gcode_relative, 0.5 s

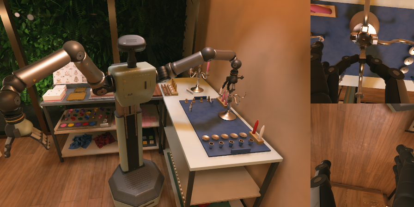R 439 -630 361, 0 0 -100, 0 100 0, 126, tips 0 -75 145, 23 74 147, 0 74 147, -23 74 147. L 250 791 268, -3 1 -100, 94 -33 -4, 8, tips 0 14 144, 23 -81 144, 0 -12 145, -23 -78 145. Base. Camera 1221 -414 914, -78 40 -48, 45 89 1

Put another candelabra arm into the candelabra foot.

T2 G91 G1 X0.2 Y0.8 Z-14.9 A0.2 B0.2 C0.0 S0.0
